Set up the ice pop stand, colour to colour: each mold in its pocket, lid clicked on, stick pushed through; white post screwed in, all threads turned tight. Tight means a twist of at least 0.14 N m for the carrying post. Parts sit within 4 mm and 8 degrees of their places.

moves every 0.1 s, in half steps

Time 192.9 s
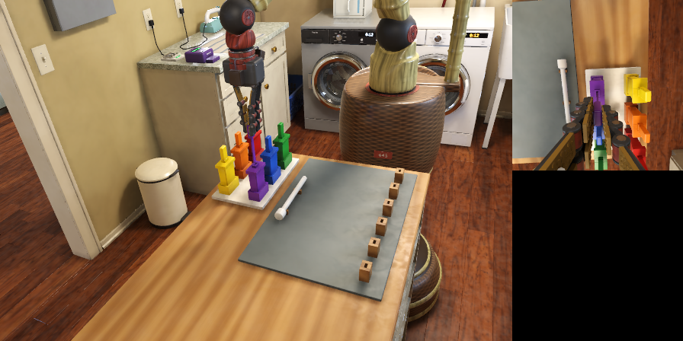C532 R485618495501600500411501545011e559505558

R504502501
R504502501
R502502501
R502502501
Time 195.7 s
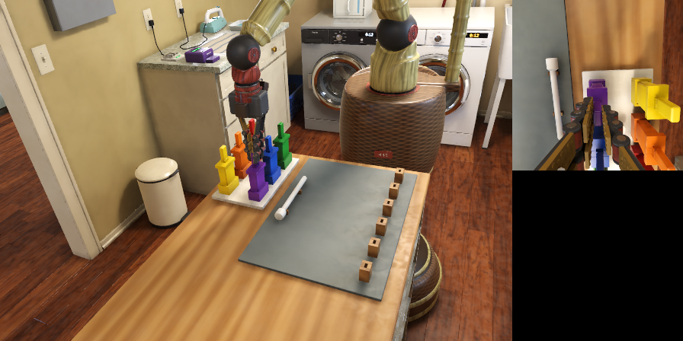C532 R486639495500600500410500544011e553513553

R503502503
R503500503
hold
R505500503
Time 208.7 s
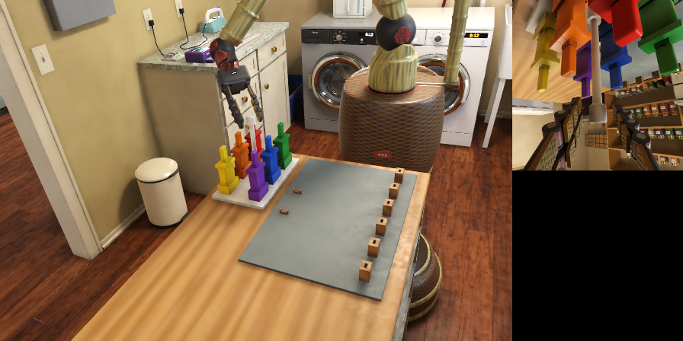C532 R483624524527553420595499532044e542516591

R503490495553486519500
R501492498551484522500
R501492496550480524500
R503492495548476525500
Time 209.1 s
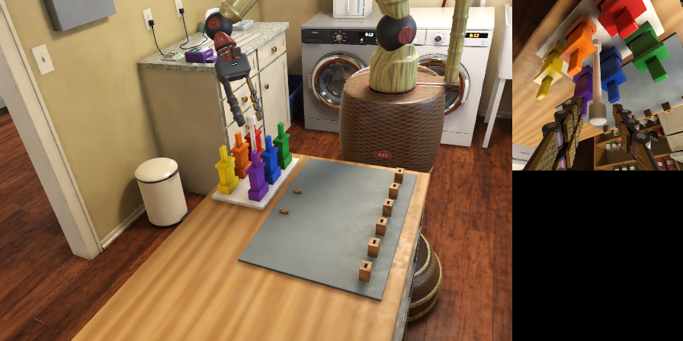C532 R484623523524583450590500543044e551507583

R505492495546474525500
R505492497542472526500
R507492496538468527500
R507496496536466528500
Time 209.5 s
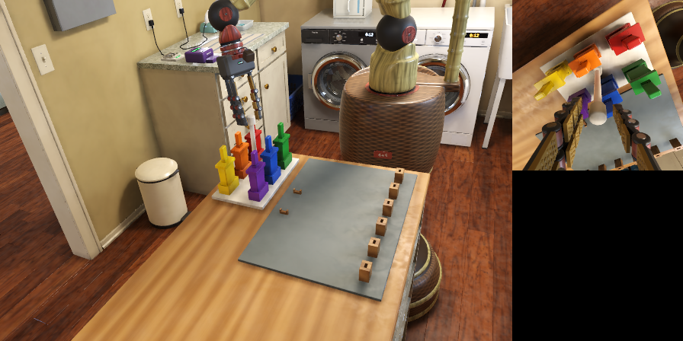C532 R484622522514598483579500562044e558504575

R507496496529472525500
R506496498520478520500
R504496501509488510500
R503498503
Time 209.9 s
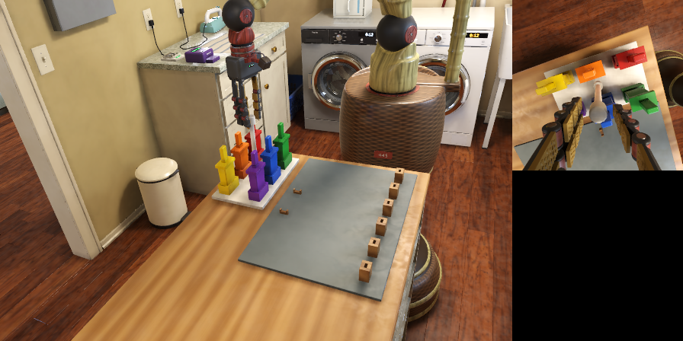C532 R485622521501600500568500574044e563502571

hold
hold
hold
hold
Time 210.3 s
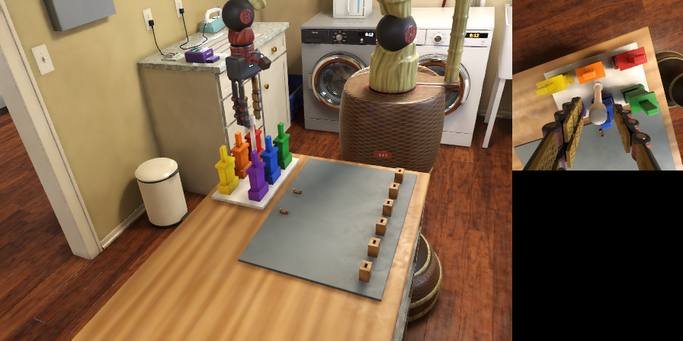C532 R484622521501600500568500574044e562503571

hold
R504498501
R504498501
hold
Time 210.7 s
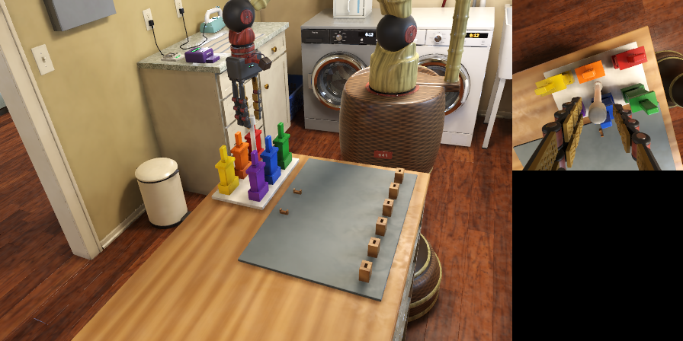C532 R485622521501600500568500574044e563503571

hold
R502496501500500500468
R501496502
hold
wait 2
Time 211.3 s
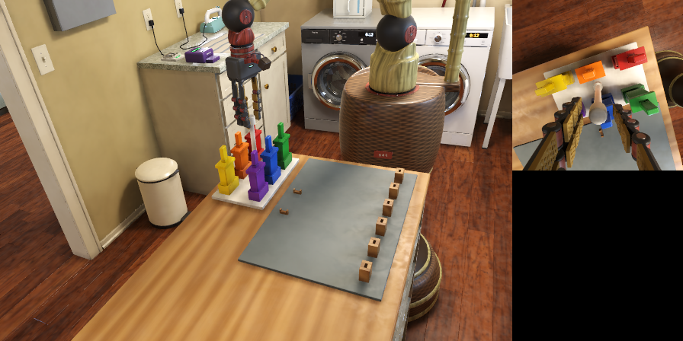C532 R484622521501600500568500574043e562503571

R502496501500504500500
R502496501500526500500
R502496501500552500500
R502496499500576500500
